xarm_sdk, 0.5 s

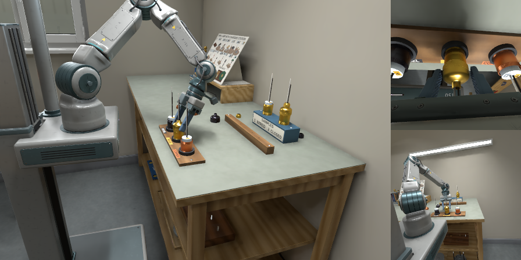R 394 -54 72, -49 -12 -87, 24 -97 0, 53. Base. Camera 215 -931 432, 25 89 -39, 97 -26 2
arm.set_servo_cartesian([393.5, -54.1, 72.0, -179.8, 30.0, 13.9])
arm.set_gripper_position(407)
base.move(0.0, 0.0, 0.0)

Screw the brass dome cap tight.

arm.set_servo_cartesian([392.8, -54.4, 66.8, -179.9, 29.7, 22.4])
arm.set_gripper_position(276)
